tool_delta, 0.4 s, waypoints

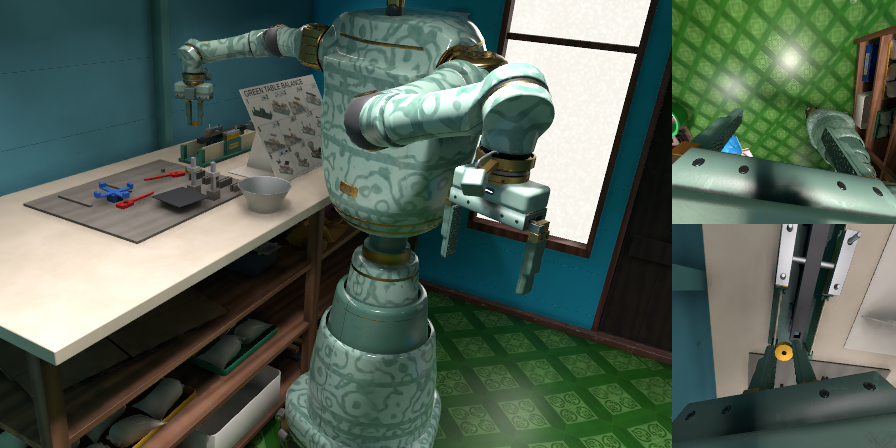R -420 474 1874, 1 100 0, 99 -1 -10, 23. L 217 334 681, 0 100 0, -64 0 77, 110. Base. Camera 603, 3 39 92, 100 -7 0

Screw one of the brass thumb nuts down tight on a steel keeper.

R580516499500501513478 L500500500 B500500500
